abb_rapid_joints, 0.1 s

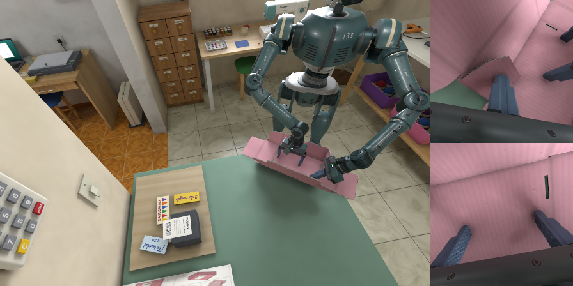R joints 69 15 -101 76 -113 69 -102, 485 -44 816, 10 -2 -99, -17 -98 0, 100. L joints 67 26 -95 59 120 -41 -70, 580 68 854, 16 -64 -75, -98 -18 -6, 0. Torso joints 466. Base. Camera 1156 -134 1727, -57 -27 -78, -34 94 -8
T_ROB_R: MoveAbsJ [69.3,14.7,-100.9,75.9,-112.6,68.7,-101.7], vmax, fine, tool0;
T_ROB_R: g_MoveTo 99.8;
T_ROB_L: MoveAbsJ [67.3,26.3,-94.7,59.5,119.6,-40.5,-69.8], vmax, fine, tool0;
T_ROB_L: g_MoveTo 0.0;
Set_torso [466.1];
Set_base [0.0,0.0,0.0];

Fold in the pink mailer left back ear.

T_ROB_R: MoveAbsJ [68.4,14.6,-101.4,75.4,-112.8,67.8,-102.3], vmax, fine, tool0;
T_ROB_R: g_MoveTo 99.9;
T_ROB_L: MoveAbsJ [69.0,20.7,-94.8,51.9,118.8,-47.8,-73.3], vmax, fine, tool0;
